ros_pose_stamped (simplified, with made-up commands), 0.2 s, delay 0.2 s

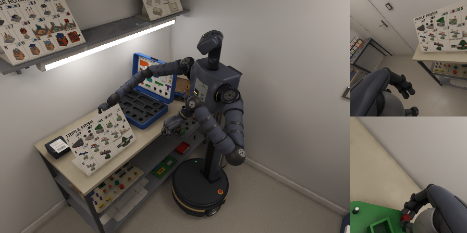R 647 -523 62, 7 -4 -100, 65 -76 8, 5, tips 14 35 123, 23 56 124, 5 56 125, -10 43 56, -22 42 51. L 438 201 386, -1 0 -100, -94 34 1, 21, tips 15 -29 125, 24 -65 125, 7 -65 125, -10 -41 66, -21 -39 60. Base. Camera 849 925 1192, -39 -66 -64, -87 50 2
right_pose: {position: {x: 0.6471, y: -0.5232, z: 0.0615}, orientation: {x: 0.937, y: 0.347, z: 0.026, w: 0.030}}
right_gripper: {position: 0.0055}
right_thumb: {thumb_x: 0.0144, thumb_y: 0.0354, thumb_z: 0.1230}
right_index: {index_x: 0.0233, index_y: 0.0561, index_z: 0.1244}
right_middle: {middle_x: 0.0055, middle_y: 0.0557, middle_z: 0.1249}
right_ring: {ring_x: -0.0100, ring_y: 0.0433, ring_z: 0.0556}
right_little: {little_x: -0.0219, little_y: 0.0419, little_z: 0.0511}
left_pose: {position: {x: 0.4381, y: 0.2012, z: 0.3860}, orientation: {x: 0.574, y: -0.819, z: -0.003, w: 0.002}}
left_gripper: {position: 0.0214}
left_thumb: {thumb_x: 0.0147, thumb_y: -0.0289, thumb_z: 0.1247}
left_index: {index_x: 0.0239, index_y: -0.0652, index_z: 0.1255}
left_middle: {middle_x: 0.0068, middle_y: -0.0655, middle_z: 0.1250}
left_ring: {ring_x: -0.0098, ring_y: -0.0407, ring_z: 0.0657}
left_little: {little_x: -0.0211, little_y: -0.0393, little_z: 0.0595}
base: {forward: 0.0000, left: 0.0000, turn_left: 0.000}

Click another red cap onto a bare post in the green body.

right_pose: {position: {x: 0.6473, y: -0.5233, z: 0.0643}, orientation: {x: 0.937, y: 0.347, z: 0.027, w: 0.031}}
right_gripper: {position: 0.0117}
right_thumb: {thumb_x: 0.0148, thumb_y: 0.0314, thumb_z: 0.1235}
right_index: {index_x: 0.0238, index_y: 0.0601, index_z: 0.1247}
right_middle: {middle_x: 0.0055, middle_y: 0.0596, middle_z: 0.1251}
right_ring: {ring_x: -0.0101, ring_y: 0.0436, ring_z: 0.0553}
right_little: {little_x: -0.0213, little_y: 0.0411, little_z: 0.0514}
left_pose: {position: {x: 0.4377, y: 0.2016, z: 0.3862}, orientation: {x: 0.574, y: -0.819, z: -0.002, w: 0.002}}
left_gripper: {position: 0.0215}
left_thumb: {thumb_x: 0.0146, thumb_y: -0.0284, thumb_z: 0.1249}
left_index: {index_x: 0.0241, index_y: -0.0656, index_z: 0.1258}
left_middle: {middle_x: 0.0068, middle_y: -0.0653, middle_z: 0.1249}
left_little: {little_x: -0.0217, little_y: -0.0394, little_z: 0.0590}
